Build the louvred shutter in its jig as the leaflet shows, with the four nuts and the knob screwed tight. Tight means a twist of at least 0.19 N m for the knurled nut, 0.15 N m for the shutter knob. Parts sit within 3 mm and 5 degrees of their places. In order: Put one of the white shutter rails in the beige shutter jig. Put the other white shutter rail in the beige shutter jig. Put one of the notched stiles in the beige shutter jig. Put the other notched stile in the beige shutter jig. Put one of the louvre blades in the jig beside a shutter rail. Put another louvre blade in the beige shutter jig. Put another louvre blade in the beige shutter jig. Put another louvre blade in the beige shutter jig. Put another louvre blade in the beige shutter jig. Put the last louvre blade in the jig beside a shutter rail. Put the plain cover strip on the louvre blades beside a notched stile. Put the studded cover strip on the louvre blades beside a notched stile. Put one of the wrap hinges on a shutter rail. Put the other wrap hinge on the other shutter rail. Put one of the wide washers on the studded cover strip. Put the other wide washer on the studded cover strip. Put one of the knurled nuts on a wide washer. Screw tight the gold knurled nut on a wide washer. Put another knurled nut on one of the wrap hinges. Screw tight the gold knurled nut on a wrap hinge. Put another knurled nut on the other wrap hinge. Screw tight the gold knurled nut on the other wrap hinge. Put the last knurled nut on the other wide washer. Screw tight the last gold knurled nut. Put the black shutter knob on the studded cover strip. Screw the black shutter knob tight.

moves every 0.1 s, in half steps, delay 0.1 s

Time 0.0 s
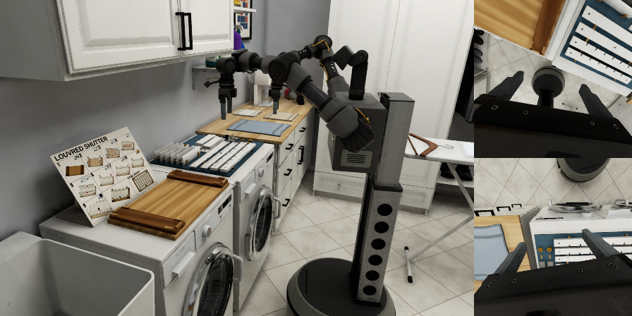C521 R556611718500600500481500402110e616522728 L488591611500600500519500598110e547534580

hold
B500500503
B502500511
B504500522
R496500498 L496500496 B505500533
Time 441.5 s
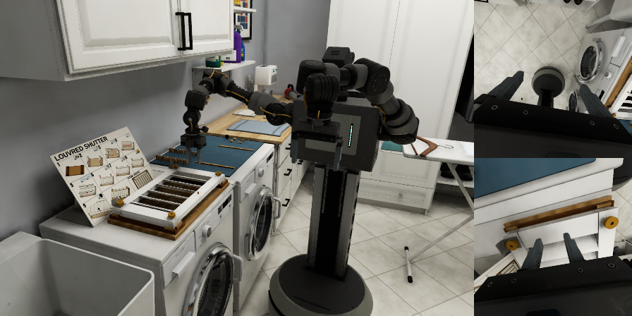C521 R450645608500600499593499462041e470558663 L557591466500600500412500547110e604534513

R496498626502478502500
R495498634502478500500
R496498638502478500500
R496500636502478500500
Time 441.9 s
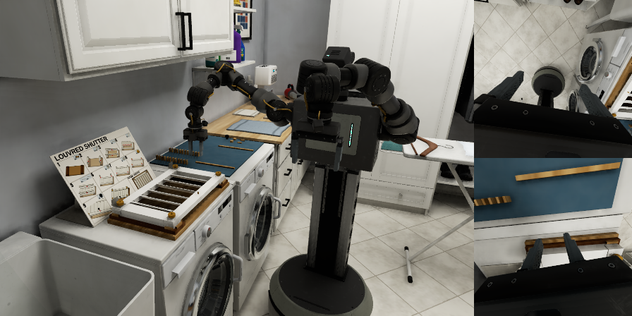C521 R449645633500600499597500476041e484550677 L557591466500600500412500547110e604534512

R496500636502476500500
R496498636500476500500
R497498634500478500500
R499498635502478500500
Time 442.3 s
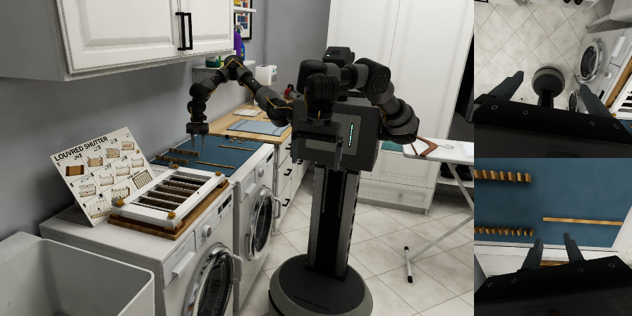C521 R449645660500600499600500492041e497545687 L557591466500600500412500547110e604534512

R501500635502476500500
R503500635502476500500
R507498634502478500500
R513498632502478502500
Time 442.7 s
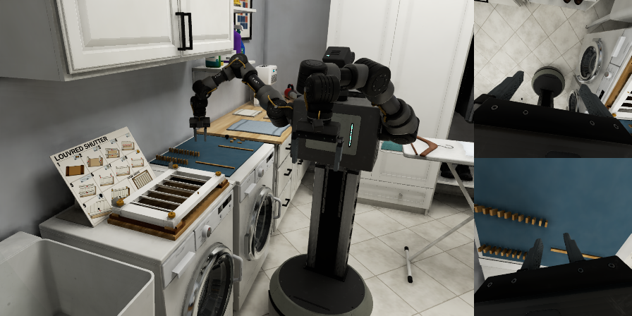C521 R449645688500600499600500509041e504544691 L557591466500600500412500547110e604534512

R521500633500476502500
R531500632500476500500
R537498631502476500500
R546498626502478500500
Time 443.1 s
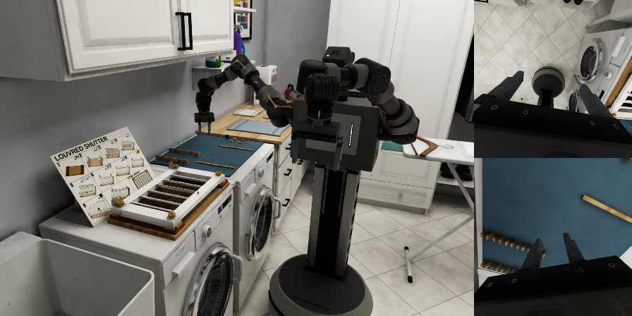C521 R453645716500600499597500525041e507546694 L557591466500600500412500547110e604534512

R554500623502478500500
R563500620502480500500
R569500617502480500500
R570506609500480500500
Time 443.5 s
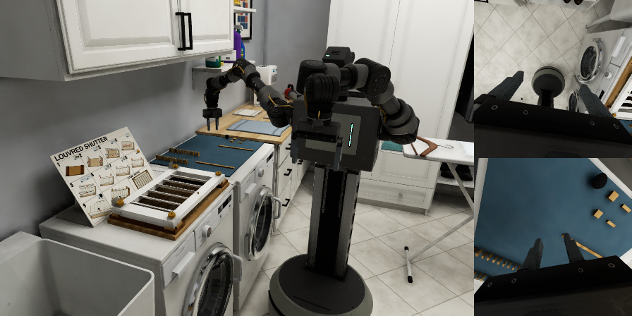C521 R464645741500600499592500540041e509550698 L557591466500600500412500547110e604534512

R569514601500482500500
R559524583502482500500
R549536566502482500500
R531542544502488500500
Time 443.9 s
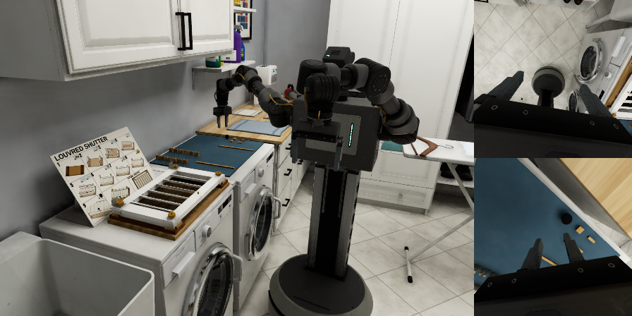C521 R478648761500600499586501552041e512559703 L557591466500600500412500547110e604534512

R517542524
R507528511
hold
hold
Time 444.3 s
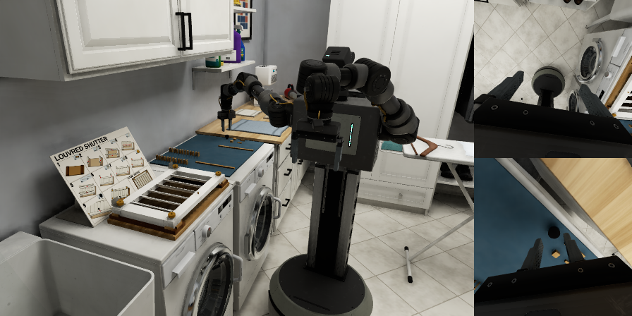C521 R482656768500600499583501556041e513568706 L557591466500600500412500547110e604534512

hold
hold
R502516500
R504532500
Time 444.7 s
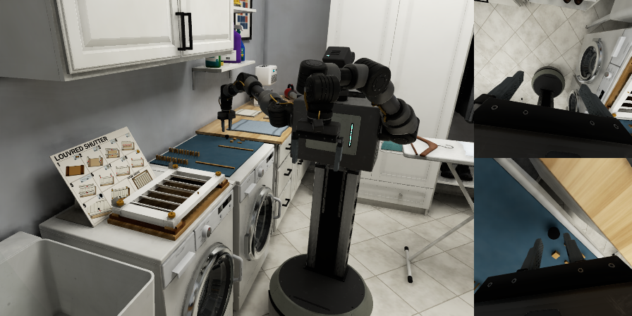C521 R482656768500600500583500556041e513568706 L557591466500600500412500547110e604534512

R502542500
R502538500e501536508
R500532500
R500522500
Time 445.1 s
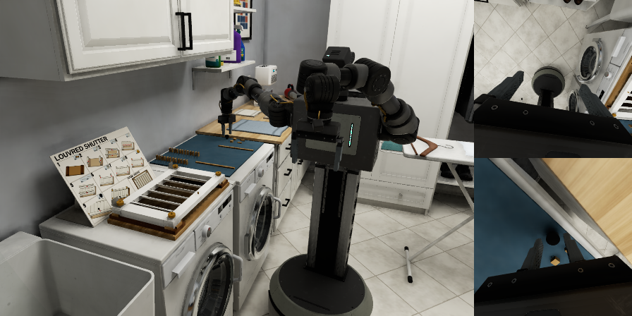C521 R483663768500600500583500556041e513573708 L557591466500600500412500547110e604534512

R502512500
hold
hold
R500498500500500500478
